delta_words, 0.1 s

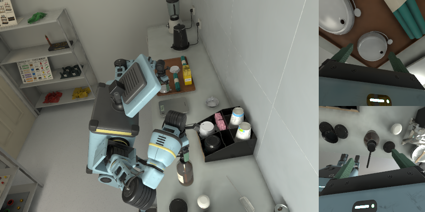R -30 857 579, 0 100 -1, 41 -1 -91, 110. L -130 1128 1398, 0 100 0, 56 0 -83, 104. Base. Camera 1165, -10 69 72, 99 15 0

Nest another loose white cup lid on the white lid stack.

R right 0 L down 13 tipaway 0 B500500500
